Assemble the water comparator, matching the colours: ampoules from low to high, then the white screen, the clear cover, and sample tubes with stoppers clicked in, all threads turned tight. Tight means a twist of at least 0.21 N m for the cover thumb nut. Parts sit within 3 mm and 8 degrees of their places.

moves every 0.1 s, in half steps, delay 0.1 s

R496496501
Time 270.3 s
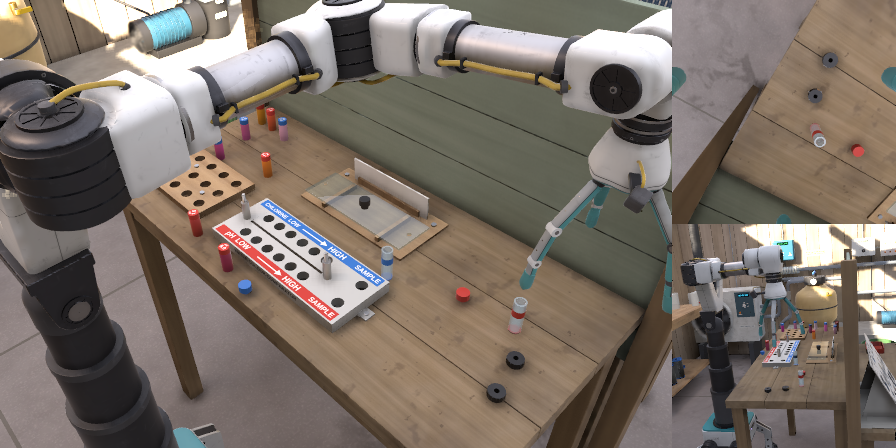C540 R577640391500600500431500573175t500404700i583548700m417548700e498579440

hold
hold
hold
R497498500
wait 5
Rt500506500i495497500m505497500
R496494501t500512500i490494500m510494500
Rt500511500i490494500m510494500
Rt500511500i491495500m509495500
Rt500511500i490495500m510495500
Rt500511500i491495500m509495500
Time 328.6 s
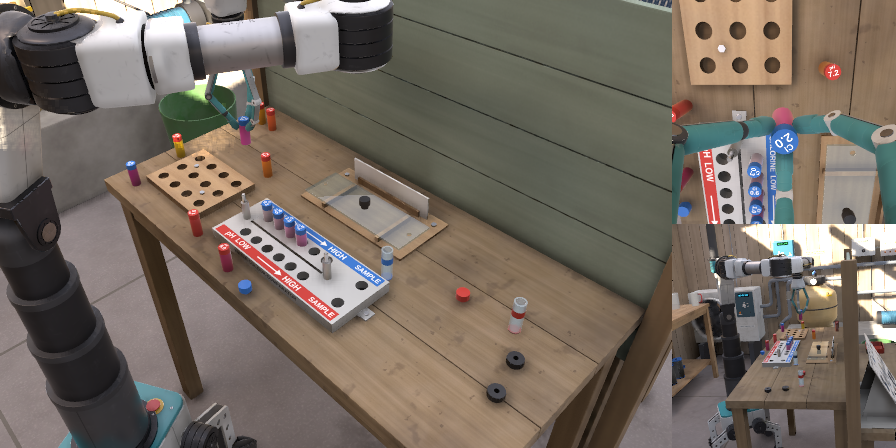C540 R449659519500600501598500521016t500485698i513507699m487508699e503583444

R567498384
R567498384
R568498386
R568496386
R567496384
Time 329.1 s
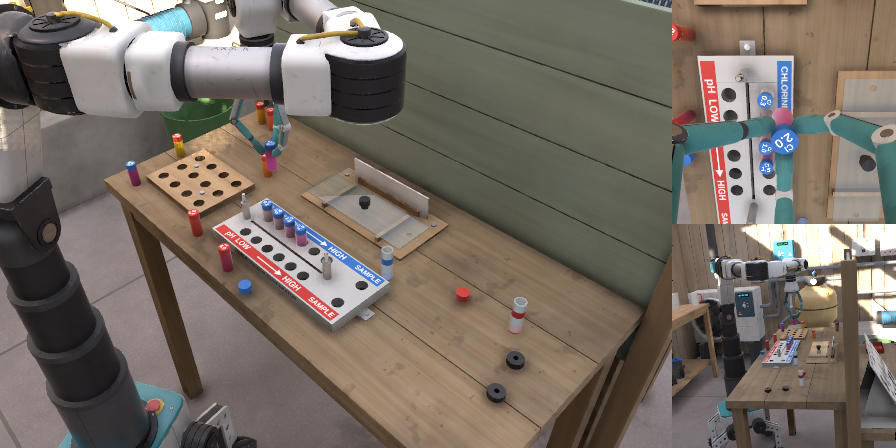C540 R463659497500600501598500521016t500485698i513507699m487508699e501584417

R567498384
R567506387e432500355
R561520396t500510497i483489492
R543556426
R522592460
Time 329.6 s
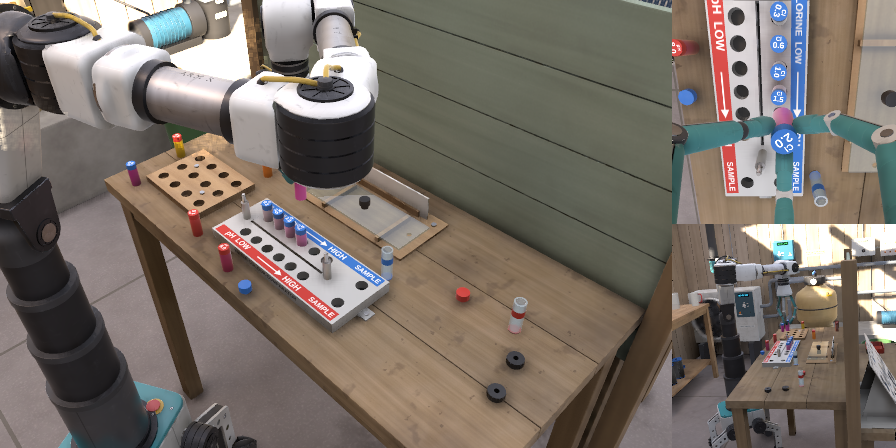C540 R478660473500600501598500521016t500485698i512507699m487508699e489583385

R507612487e501500502
R500610497e512502519
R499586498e512504519
R497556500e509500515
R496528501e505502506
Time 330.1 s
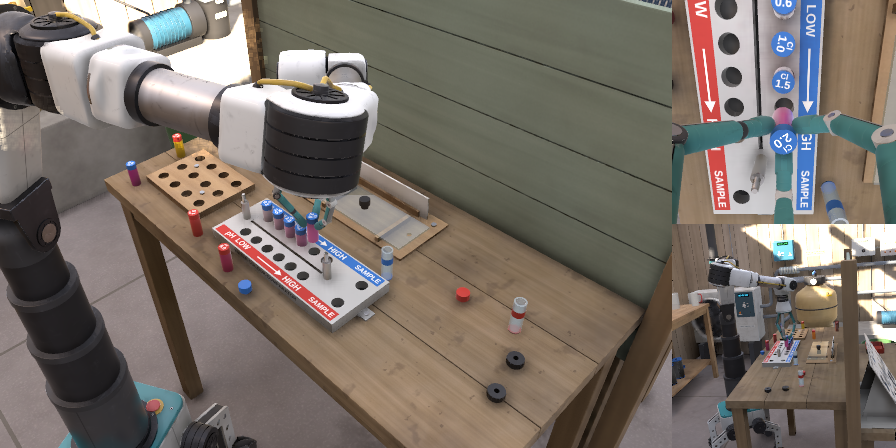C540 R481681468500600500598500521016t500485699i512507699m487507699e488583383

hold
hold
R497498500
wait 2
R496504501500500497500
R496510501499500496500
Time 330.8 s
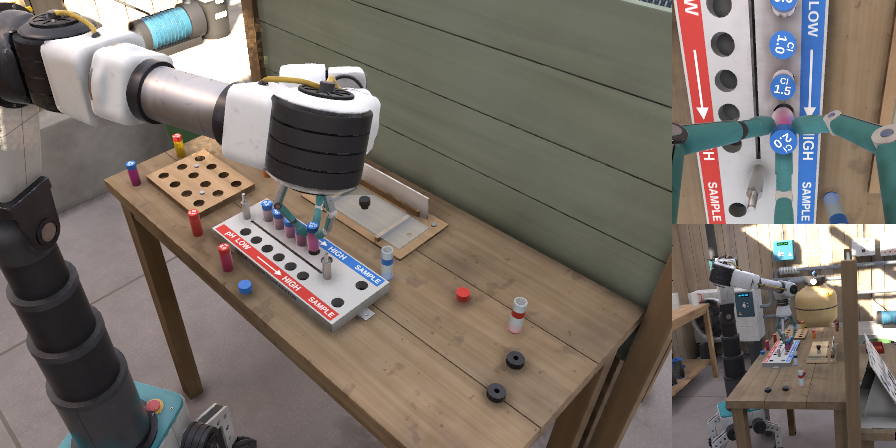C540 R481685468500600500598500521016t500485699i512507699m487507699e488583384

R496520501499500496500
R496526501
R497528500
R497526500
R497516500
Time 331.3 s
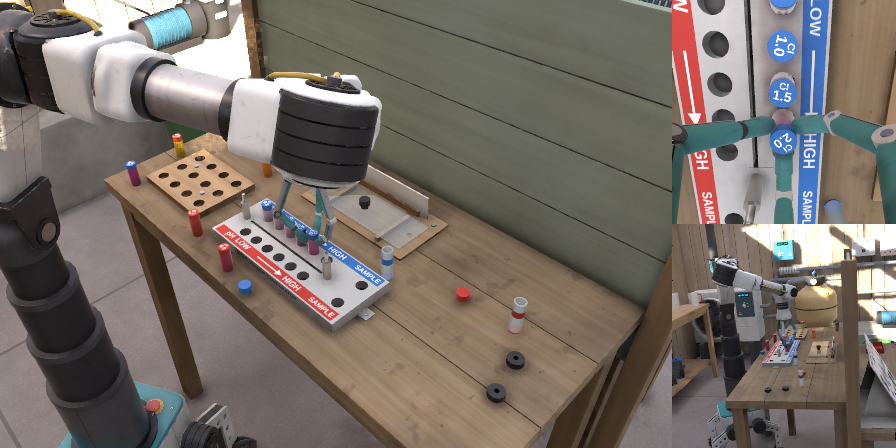C540 R481690468502600500598498521016t500485699i512507699m487507699e490583387

hold
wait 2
Rt500505499i492495497m508496497
R497496500t500501500i500500501m500500501
R497494500t500499500i501500500m499500500
R497490500t500498500i501501500m499501500
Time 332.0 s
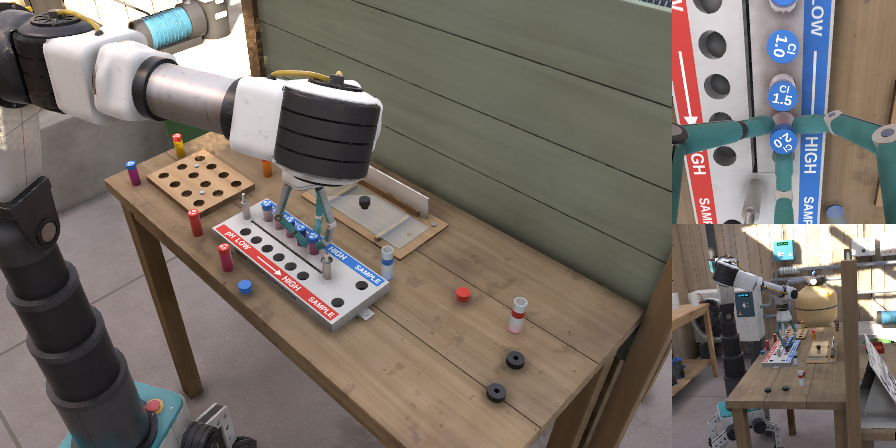C540 R481692468502600500598498521018t500484699i513508699m486508699e490583388

R497474500i501501499m498501499
R496452501t500498500i502501500
R483424508t500495500i506503500m495503500e488502479
R469408519t500495500e495506491
R440428540t500496500m496502500
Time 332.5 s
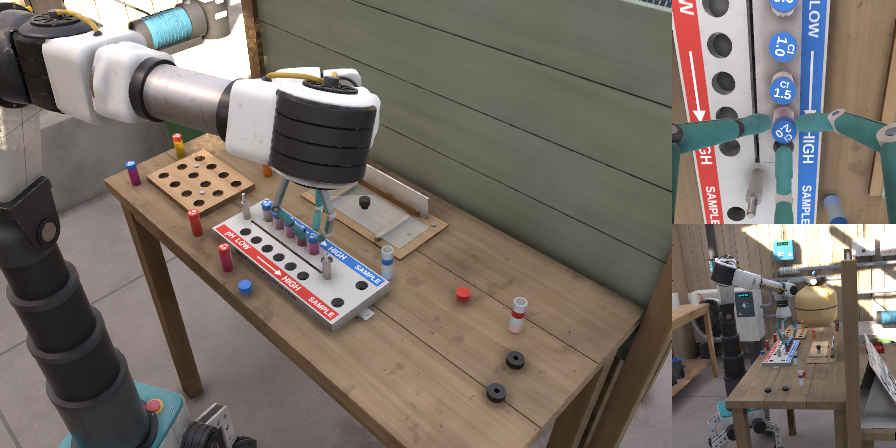C540 R481685468502600500598498521026t500480699i517510699m483510699e489583385

R410460557i502501500m498501500
R390486570m499501501
R385496577
R382498577
R382498577
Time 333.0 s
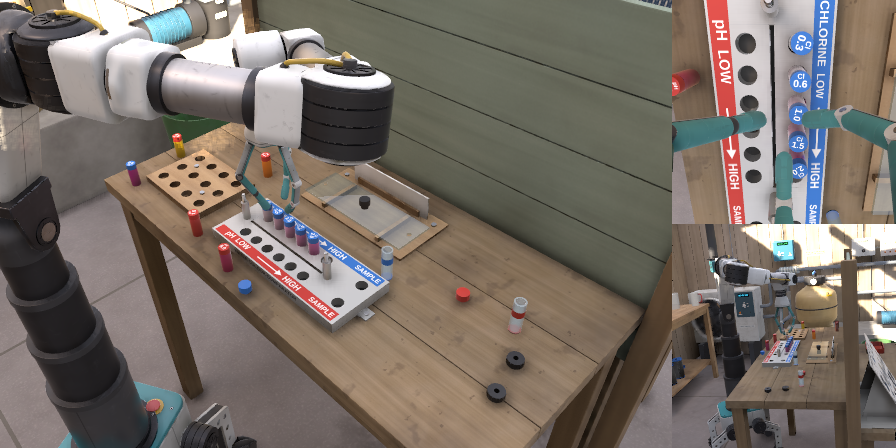C540 R463676480502600500598498521035t500476699i521512699m479512700e497584401

R381498575
R383498574e514512671
R383498574e501506674
R383498574501500502500
R383498574
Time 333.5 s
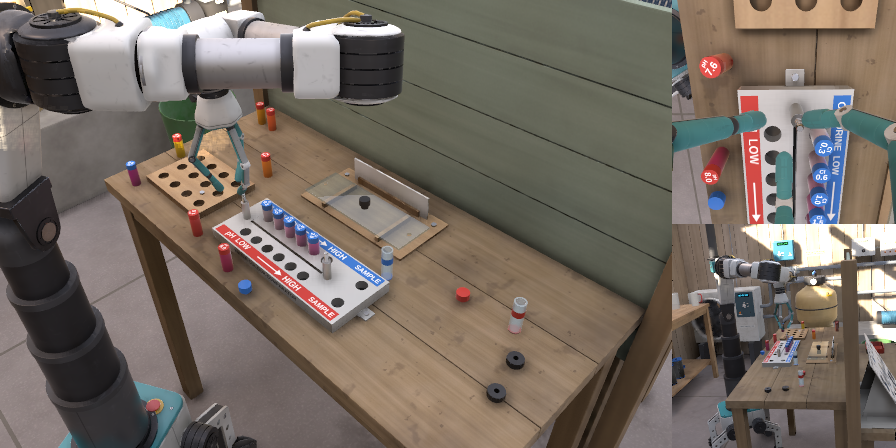C540 R437676498502600500598498521035t500476699i521512699m479512700e502587449

R383498574
R383498574
R383498574500500503500e438514642
R383498574e429508634
R383498574
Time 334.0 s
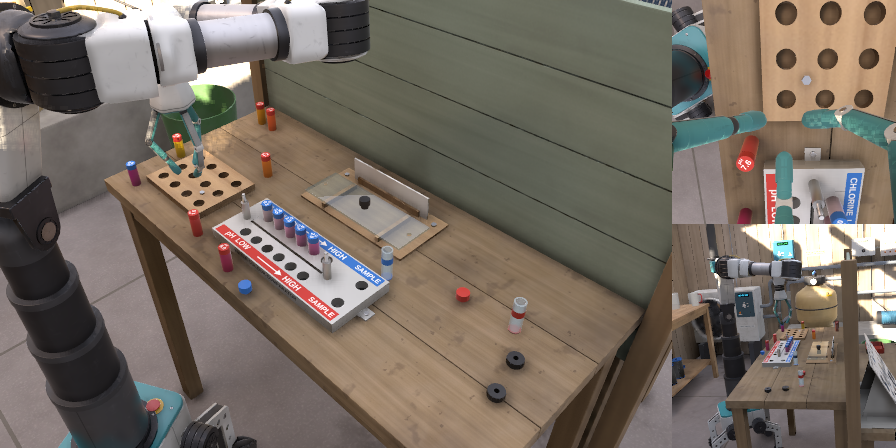C540 R412676514502600499598499521035t500476699i521512699m479512700e489590484

R383498574
R383498574
R383498574
R387500573
R403520561
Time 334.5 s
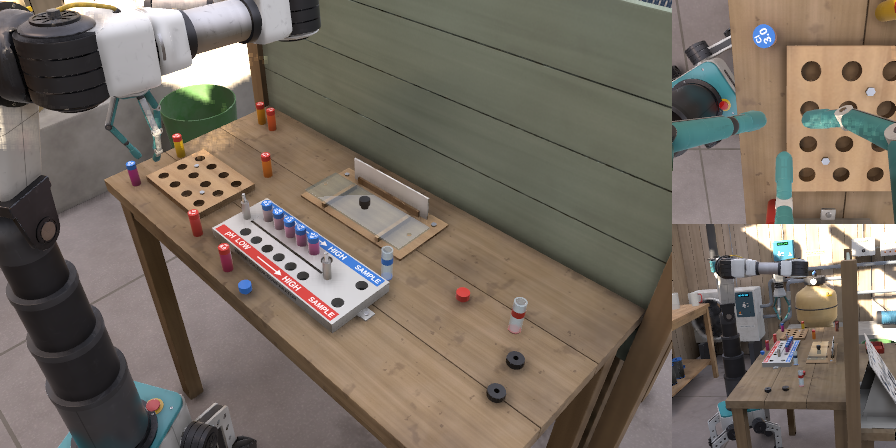C540 R390676529501600499598499521035t500476699i521512699m479512700e473592505

R424538546502500503500
R457548526
R480542510
R494526502
hold
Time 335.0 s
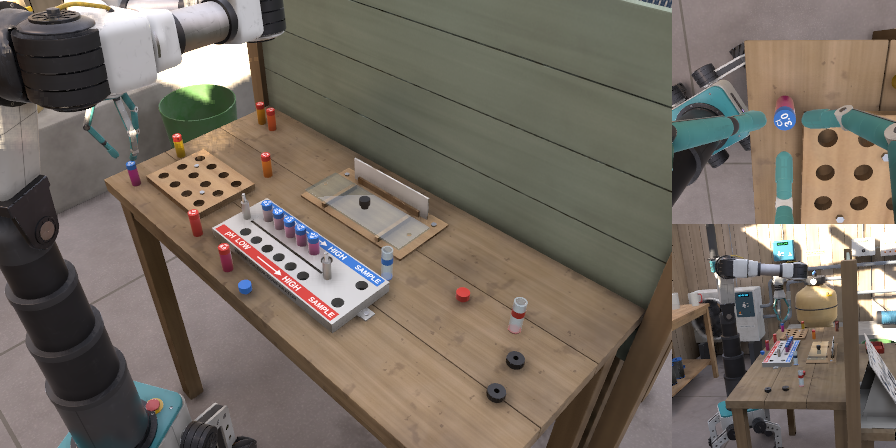C540 R376683539500600499598500521035t500476699i521512699m479512700e460597514

R499502498
hold
hold
hold
hold
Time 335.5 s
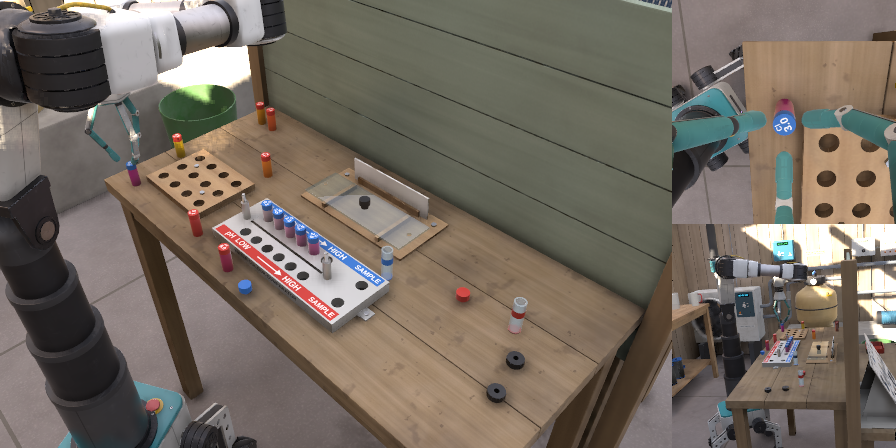C540 R376685539500600500598500521035t500476699i521512699m479512700e460598514

R497508500
R497518500500498497500
R497532500
R497538500
R497534500
R499524498
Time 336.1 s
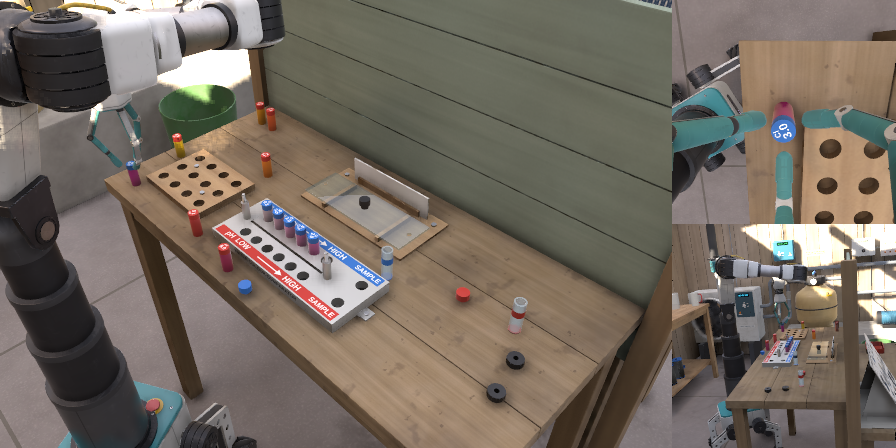C540 R376690539501600500598499522035t500476699i521512699m479512700e459601514

R499514498
hold
hold
Rt500502501i498499501m503498500
Rt500507501i494496501m508495500
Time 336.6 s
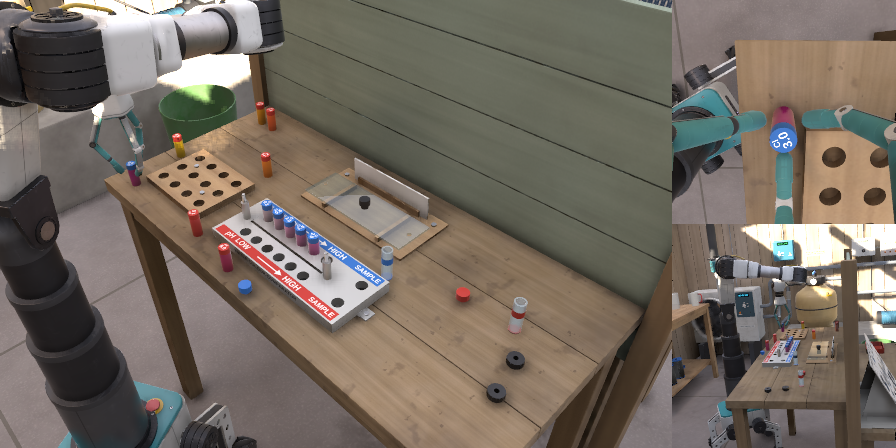C540 R376693539501600500598499522035t500476699i521512699m479512700e458602514

Rt500505500i491495500m505497500
Rt500506500i495497500m505497500
Rt500504499i497498499m504498499
Rt500508498i492496497m509494497
Rt500512496i485492494m515491494
